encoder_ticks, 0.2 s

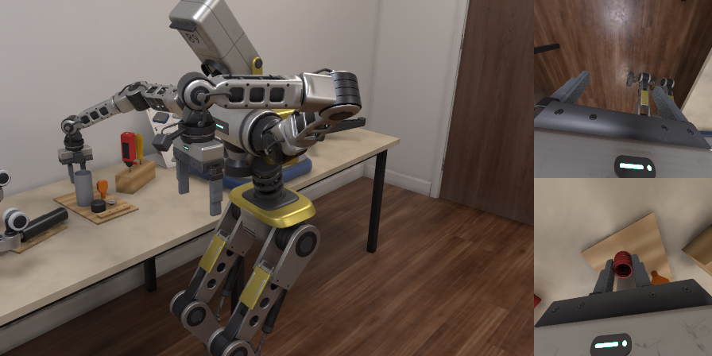R joints 54 83 -86 48 -71 64 53, 286 -697 732, 0 0 -100, -100 4 0, 30. L joints -13 127 24 95 126 -93 18, 388 382 1086, 0 0 -100, 0 -100 0, 110. Torso joints 339. Base. Camera 872 1235 1528, -56 -74 -38, -80 60 2
2658,2991,1075,2593,1241,2775,2646,30,1896,3488,2321,3130,3481,989,2257,110,339,0,0,2048

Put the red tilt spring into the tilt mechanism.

2679,3079,1096,2665,1224,2816,2689,20,1896,3488,2321,3130,3481,989,2257,110,340,0,0,2048
